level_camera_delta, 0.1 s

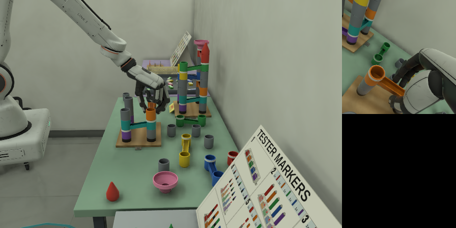R -77 432 1102, 2 100 1, 100 -2 0, 31, tips 22 40 177, 33 93 178, 9 92 178, -14 57 91, -31 57 80. Base. Camera 556, 0 38 92, 100 0 0

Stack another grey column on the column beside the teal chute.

R500493500500500500510t500494500i500506500m500506500r500500502l500500502 B500500500
